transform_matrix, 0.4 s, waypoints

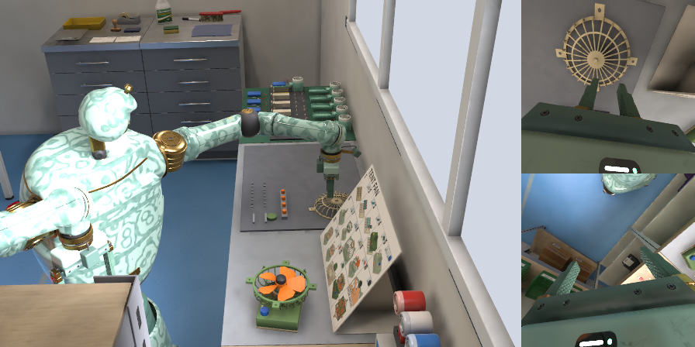R 379 -259 278, 0 0 -100, 0 100 0, 110. L 438 622 99, 0 0 -100, 59 -81 0, 35. Base. Camera 1301 -754 1113, -56 66 -50, 78 63 -3
right matrix: -1.000 0.001 -0.002 0.379 0.001 1.000 0.000 -0.259 0.002 0.000 -1.000 0.278; gripper: 0.110
left matrix: 0.809 0.587 -0.002 0.438 0.587 -0.809 0.004 0.622 0.001 -0.004 -1.000 0.099; gripper: 0.035
base: 0.000 0.000 0.000

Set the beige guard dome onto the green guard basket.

right matrix: -1.000 0.000 -0.001 0.378 0.000 1.000 0.000 -0.259 0.001 0.000 -1.000 0.278
left matrix: 0.729 0.684 -0.007 0.438 0.684 -0.729 0.009 0.663 0.001 -0.011 -1.000 0.071
base: 0.000 0.001 0.000
